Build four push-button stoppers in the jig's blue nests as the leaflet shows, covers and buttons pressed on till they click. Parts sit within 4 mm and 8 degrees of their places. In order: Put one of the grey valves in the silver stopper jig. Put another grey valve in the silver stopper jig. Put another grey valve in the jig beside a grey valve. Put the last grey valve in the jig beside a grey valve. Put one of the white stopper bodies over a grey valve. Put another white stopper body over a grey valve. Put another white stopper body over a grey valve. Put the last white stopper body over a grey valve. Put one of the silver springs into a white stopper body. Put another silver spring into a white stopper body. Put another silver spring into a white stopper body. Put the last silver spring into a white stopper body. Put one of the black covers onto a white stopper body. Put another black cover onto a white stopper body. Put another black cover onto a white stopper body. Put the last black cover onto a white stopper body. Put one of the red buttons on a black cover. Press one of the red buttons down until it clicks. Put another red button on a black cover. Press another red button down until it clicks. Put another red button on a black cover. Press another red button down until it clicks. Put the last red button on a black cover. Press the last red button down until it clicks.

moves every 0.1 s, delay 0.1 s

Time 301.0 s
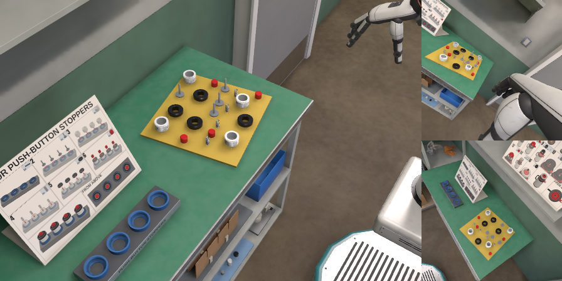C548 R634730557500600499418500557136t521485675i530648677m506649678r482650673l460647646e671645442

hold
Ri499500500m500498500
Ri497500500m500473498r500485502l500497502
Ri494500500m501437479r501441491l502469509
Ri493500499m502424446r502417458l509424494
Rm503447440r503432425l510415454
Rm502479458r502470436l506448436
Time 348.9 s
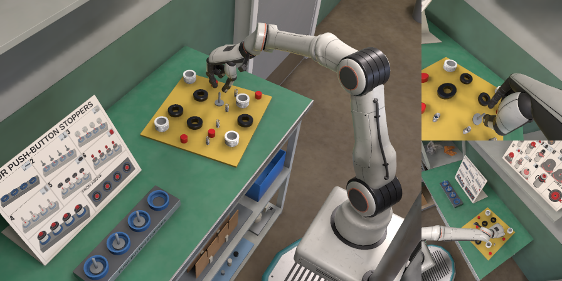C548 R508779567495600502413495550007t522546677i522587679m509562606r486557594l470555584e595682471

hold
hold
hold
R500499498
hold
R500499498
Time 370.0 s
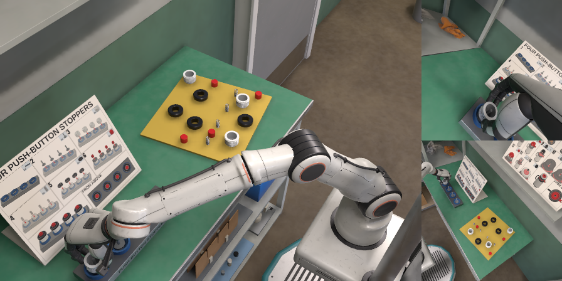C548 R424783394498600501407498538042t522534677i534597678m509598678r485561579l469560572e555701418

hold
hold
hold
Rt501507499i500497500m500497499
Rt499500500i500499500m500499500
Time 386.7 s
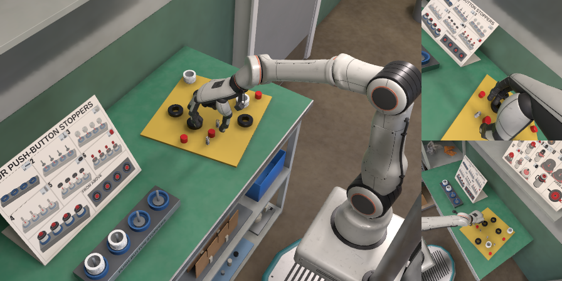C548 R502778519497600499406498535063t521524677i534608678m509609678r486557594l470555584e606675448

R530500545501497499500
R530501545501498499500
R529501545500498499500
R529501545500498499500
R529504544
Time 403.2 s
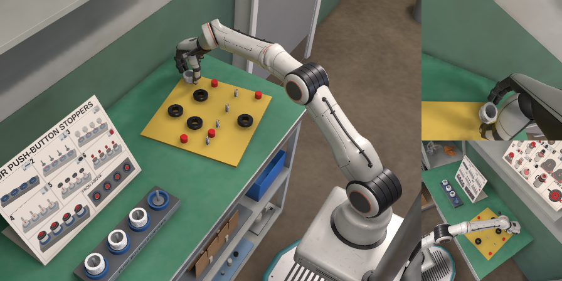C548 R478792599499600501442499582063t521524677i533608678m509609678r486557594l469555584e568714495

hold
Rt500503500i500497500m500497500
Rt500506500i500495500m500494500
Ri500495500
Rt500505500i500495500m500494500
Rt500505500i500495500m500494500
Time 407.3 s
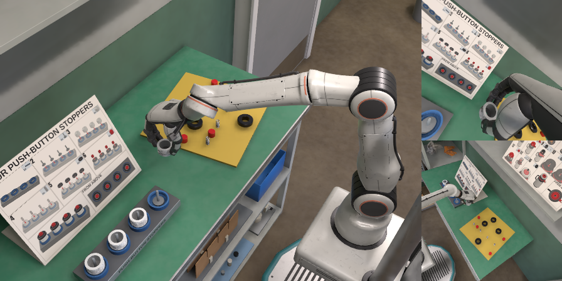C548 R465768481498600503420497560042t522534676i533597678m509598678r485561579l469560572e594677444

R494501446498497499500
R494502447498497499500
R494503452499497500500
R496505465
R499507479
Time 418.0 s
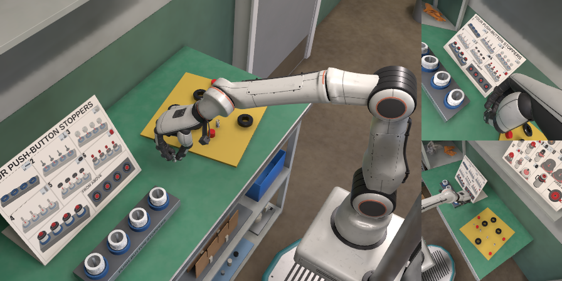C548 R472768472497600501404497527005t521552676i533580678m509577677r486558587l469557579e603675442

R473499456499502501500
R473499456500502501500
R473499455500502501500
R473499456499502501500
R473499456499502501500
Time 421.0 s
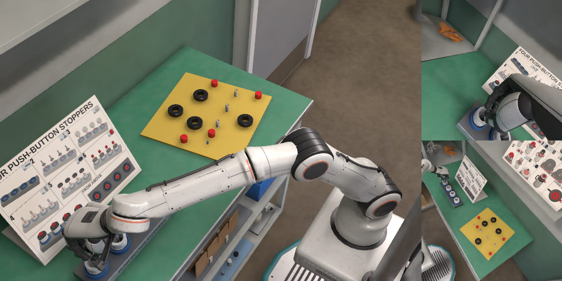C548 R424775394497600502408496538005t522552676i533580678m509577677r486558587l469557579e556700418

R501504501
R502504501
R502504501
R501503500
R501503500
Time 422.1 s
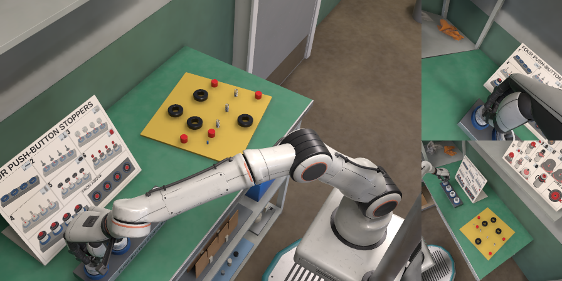C548 R424780394497600502408496538005t521552676i533580678m509577677r486558587l469557579e556701418

hold
R502498501
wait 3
Rt500502500m500499500
Rt500501500i500499500m500499500
Rt500499500i500501500m500501500
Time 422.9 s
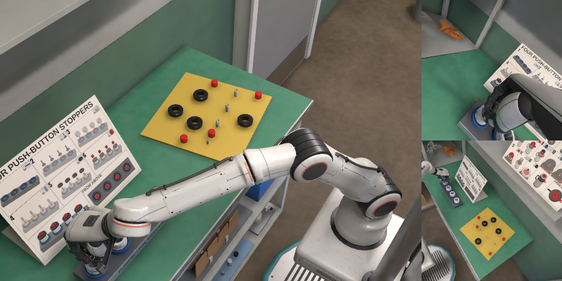C548 R424780394497600502408496538006t521552676i533579678m509578677r486558587l469557579e556700418

Rt500499500i500502500m500502500
Rt500498500i500503500m500503500
Rt500497500i500503500m500503500
Rt500493500i500507500m500509500r500500502l500499502
Rt500495500r500500503l501499503
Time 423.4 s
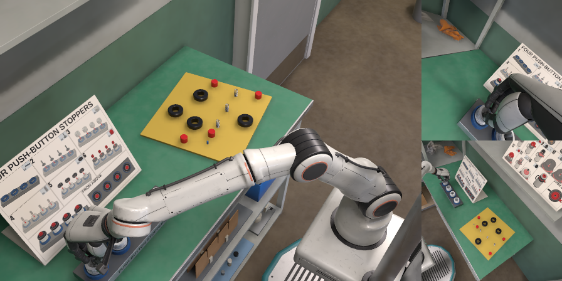C548 R424780394497600502408496538011t521549677i533583678m509581678r486558587l469557579e556700418

Rm500506500l501499504
Ri500502500r500500503
R502495501r500500503l500500503
R502487502r500500503l500500502
R506481508
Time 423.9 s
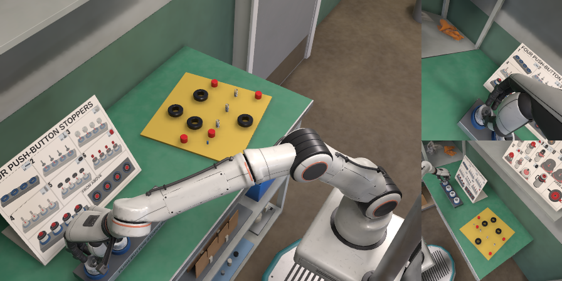C548 R424779394497600502408496538023t521544677i533589678m509589678r486557592l470556583e556700418

R516482523
R524487538
R528492546
R529496546
R530498546
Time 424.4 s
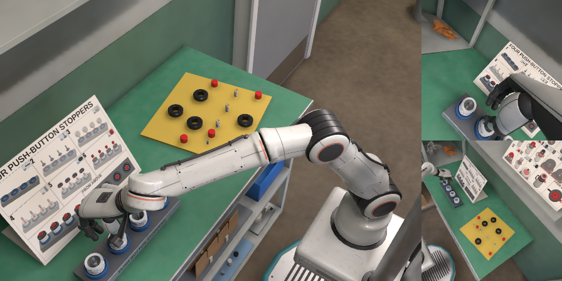C548 R432772408496600502408496538024t521544677i533589678m509589678r486557593l470556584e566690425

R529498547
R529499547
R529499547
R530499547
R529498546
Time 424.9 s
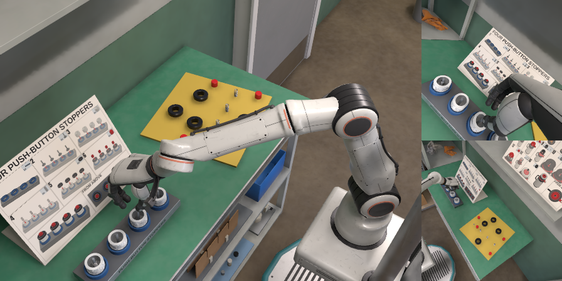C548 R447772434496600501408496538024t521544677i533589678m509589678r486557593l470556584e582681435

R529499546500500500500
R529499547
R529499547
R530499547501500499500
R530499546
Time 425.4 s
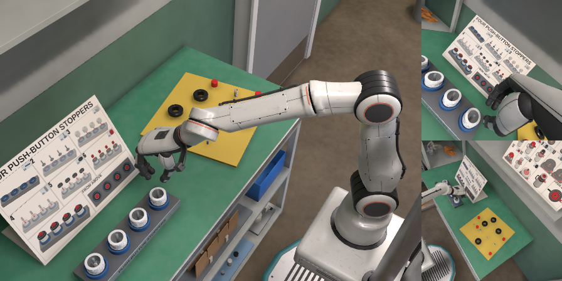C548 R463772460496600501408496538024t521544677i533589678m509589678r486557593l470556584e596676441

R529499546
R529499547
R529499547
R529500546
R529499547
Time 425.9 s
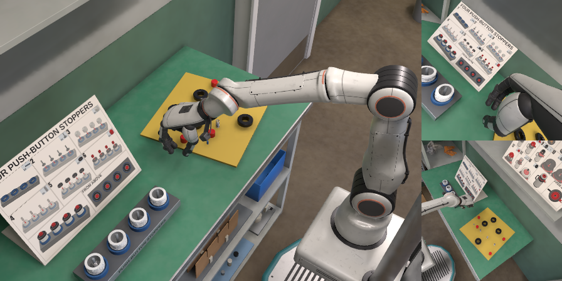C548 R478772485496600501407496538024t521544677i533589678m509589678r486557593l470556584e604675443

R529499547
R530500547
R530501547
R529503547
R529506546
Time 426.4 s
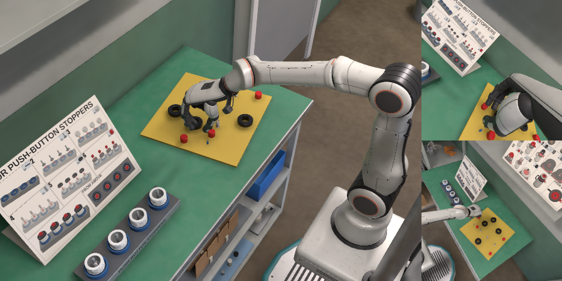C548 R493772511496600501407496538024t521544677i533589678m509589678r486557593l470556584e607675445

R528511544
R525518539
R519523530
R511523517
R505518506
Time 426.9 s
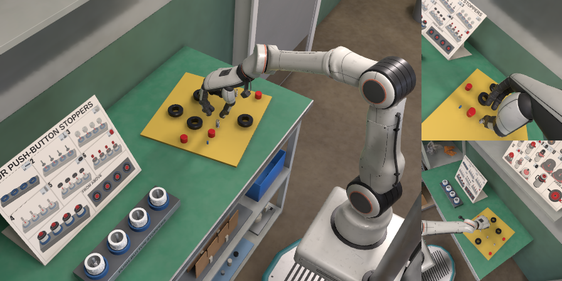C548 R506780533496600500407496537024t521544677i533589678m509589678r486557593l470556584e603676454

R502509500
hold
hold
hold
R500499500
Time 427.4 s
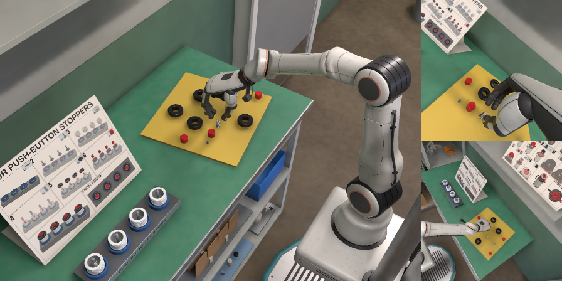C548 R507785535496600501407496538024t521544677i533589678m509589678r486557593l470556584e602677455

R500500500
R500506500500499500500
R499513499
R500516499
R500515499
R501509500
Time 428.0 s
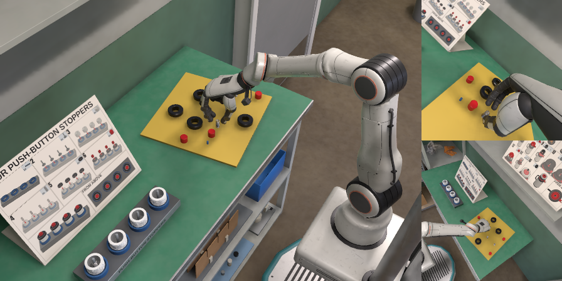C548 R507790535497600501407497537024t521544677i533589678m509589678r486557593l470556584e600677457

hold
hold
R501499499
Rt500502500i500499500m500499500
Rt500506500i500496500m500495500
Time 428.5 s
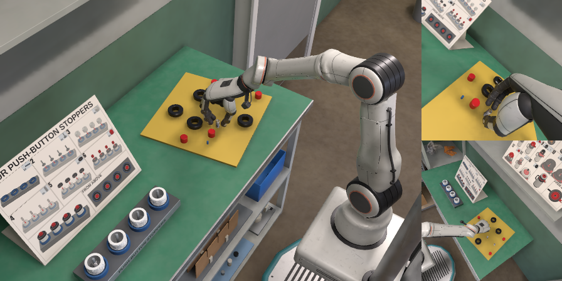C548 R507792535496600501407496537024t521544677i533589678m509589678r486557593l470556584e599678458

hold
Rt500505500i500496500m500495500
Rt500505500i500496500m500495500
Rt500505500i500496500m500495500
Rt500505500i500495500m500495500
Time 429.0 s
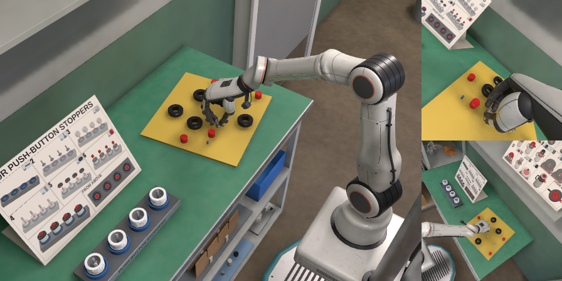C548 R507792535496600501407496537009t521552677i534583678m509581678r486557593l470556584e599678458

Rt500500499i500495500m499500500
Rt500503499i500499500m499499500
Rt500506498m500498499r500500498l501500498
Rr500500496l501500496
R500498500i499498499r500500496
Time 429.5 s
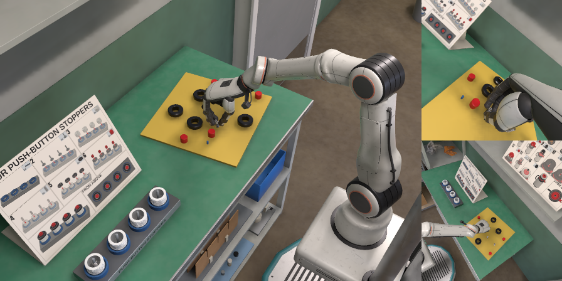C548 R507792535496600501407496537005t521554677i534581678m509580678r486557592l470556583e599678458

R500496500t500504499r500500496l500501497
R500489499r500501497l500501497
R500481499
R498470495
R495462489
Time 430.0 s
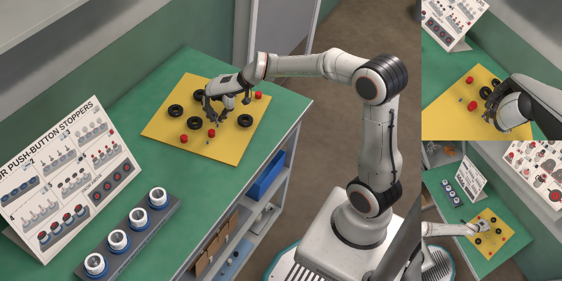C548 R506786535496600501407496537005t521554677i533581678m509579678r486558587l470557578e601677457

R489461478
R482467468
R477477460500501500500
R475485457
R475492455499501500500
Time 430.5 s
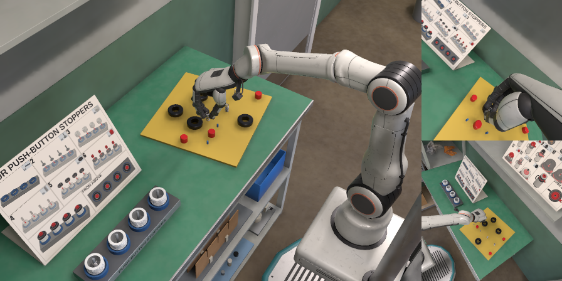C548 R497770519496600502408496538005t521554677i533581678m509579678r486558587l470557578e607675447

R474496454499502500500
R474498455500502500500
R474498455499502501500
R474499454499503501500
R474499454499503500500
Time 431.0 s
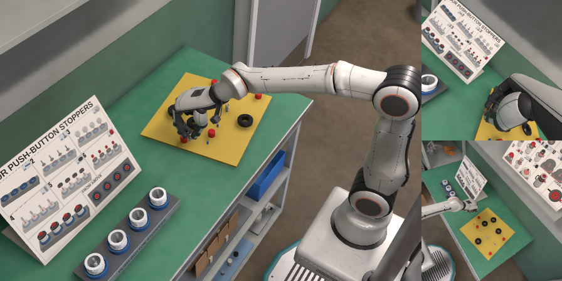C548 R483768494497600502409496542005t521554677i533581678m509579678r486558587l470557578e608674443

R474499455499503501500
R474499455499503501500
R474500454
R474499455499502501500
R475500455499503501500
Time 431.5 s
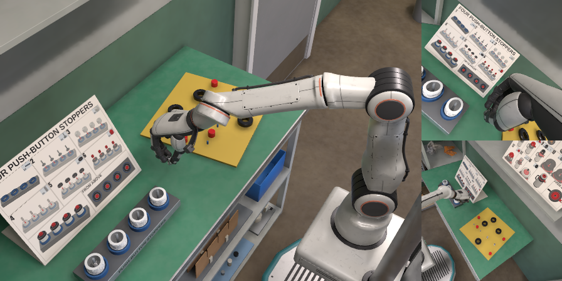C548 R469768469497600502412496547005t521554677i533581678m509579678r486558587l470557578e602675441

R475500455500503500500
R474499455500502500500
R474499455499502501500
R475499456499502501500
R475499455499502500500
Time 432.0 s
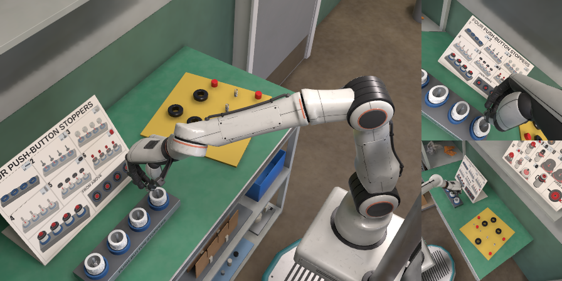C548 R454768444497600502414496552005t521554677i533581678m509579678r486558587l470557578e589678437

R475500455499502500500
R474500455500502501500
R475501457500502501500
R478502460
R484504470
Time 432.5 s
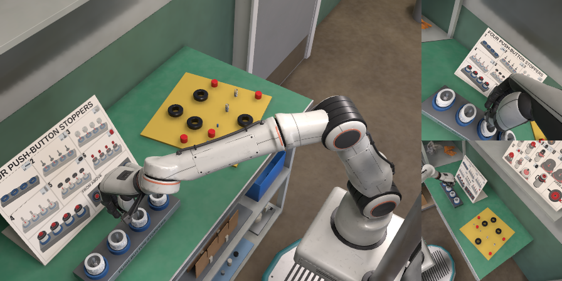C548 R441769419497600503417496555005t521554677i533581678m509579678r486558587l470557578e573685429

R490506482
R496504492
R500501498
hold
hold
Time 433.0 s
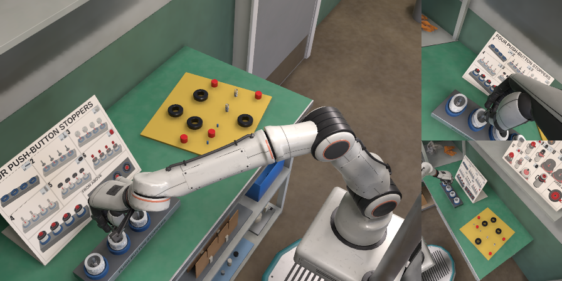C548 R437771412497600502417496555005t521554677i533581678m509579678r486558587l470557578e567690424

R501499501
R501501501
R502503501500501500500
R502504501
R501504501
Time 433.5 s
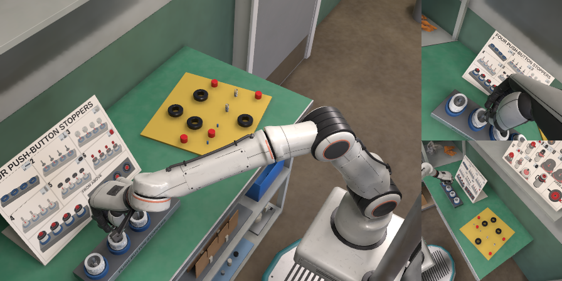C548 R437772412497600502417496556005t521554677i533581678m509579678r486558587l470557578e567690425

R501504501
R502504501
R502503500
R501503500
R501503500
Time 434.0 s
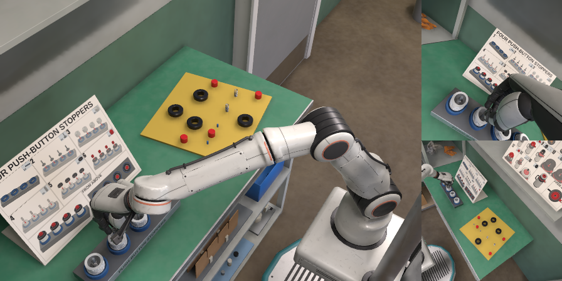C548 R437775412497600502417496556005t521554677i533581678m509579678r486558587l470557578e567690424

R501504500
R501504500
R501504500
R501503501
R501504501
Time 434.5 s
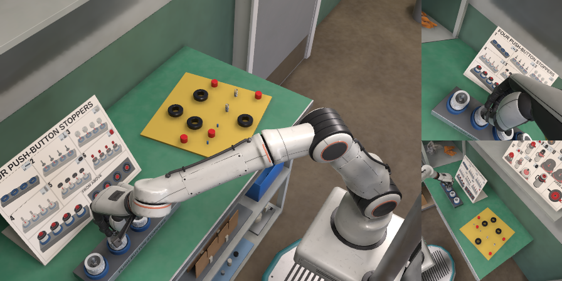C548 R437778412497600502417496556005t521554677i533581678m509579678r486558587l470557578e566690424

R501504501
R501504500
R502502500
hold
R501499500
